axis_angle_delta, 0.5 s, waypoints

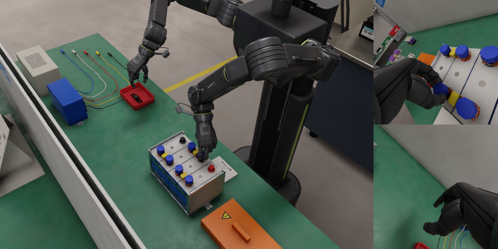R 466 -286 217, 0 0 -100, 100 1 0, 22, tips 12 15 105, 13 63 105, 5 36 62, -8 34 55, -18 33 50. L 461 102 157, 0 0 -100, -46 -89 0, 20, tips 13 -23 104, 21 -55 105, 5 -55 105, -8 -34 51, -18 -33 46. Base. Camera 959 684 1055, -42 -57 -71, -80 60 0

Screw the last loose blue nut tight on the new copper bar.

right position: 0.1 0.1 0.0; rotation: -0.85 0.52 -0.07 0.1; gripper: 2.2; thumb: 0.0 0.0 0.0; index: 0.0 0.0 0.0; middle: 0.0 0.0 0.0; little: 0.1 0.0 -0.1
left position: 0.0 -0.1 -0.1; rotation: -0.01 0.01 -1.00 72.6; gripper: 0.6; thumb: 0.2 -1.4 -0.4; index: -0.1 0.8 -0.2; middle: 0.0 0.6 -0.3; ring: 0.0 -0.1 -0.3; little: 0.0 -0.1 -0.3
base: 0.0 0.0 0.0
